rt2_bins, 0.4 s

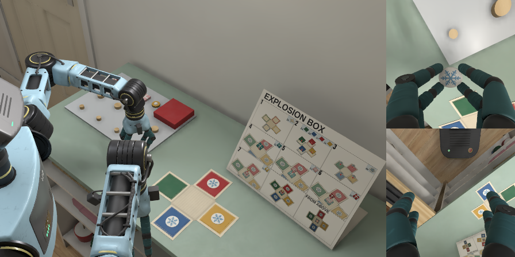R 333 -101 294, 0 0 -100, 0 100 0, 112, tips 19 -66 131, 19 66 131, -19 66 131, -19 -66 131. L 348 377 73, 0 1 -100, 98 21 0, 23, tips 18 19 131, 19 -20 130, -19 -19 130, -19 19 131. Base. Camera 366 -683 1121, 11 72 -68, 99 -15 0

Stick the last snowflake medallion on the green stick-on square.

0 128 128 128 128 128 128 0 128 128 128 128 128 128 128 128 128 128 128 128 168 69 128 127 129 183 210 128 128 128 128 128 128 128 128 128 128 128 128 128 128 128
